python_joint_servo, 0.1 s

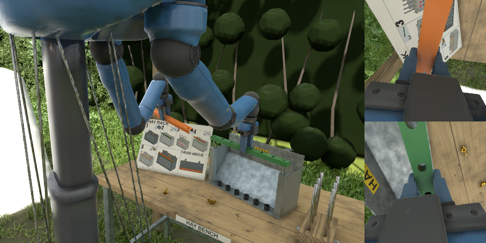R joints -23 49 49 0 -98 108, 649 28 254, 0 1 -100, -100 -8 0, 30. L joints 33 23 107 0 -113 -118, 504 493 317, 24 16 -96, -96 -8 -25, 30. Torso joints 773. Base. Camera -283 -752 687, 57 78 -26, 81 -58 3
right.servo_j([-0.401, 0.857, 0.861, 0.008, -1.716, 1.889])
right.gripper.move(0.030)
left.servo_j([0.580, 0.396, 1.871, 0.002, -1.976, -2.053])
left.gripper.move(0.030)
torso.move(0.773)
base.move(0.000, 0.000, 0.000)

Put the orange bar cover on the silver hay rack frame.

right.servo_j([-0.403, 0.852, 0.815, 0.007, -1.664, 1.890])
right.gripper.move(0.000)
left.servo_j([0.581, 0.395, 1.877, 0.003, -1.979, -2.053])
left.gripper.move(0.000)
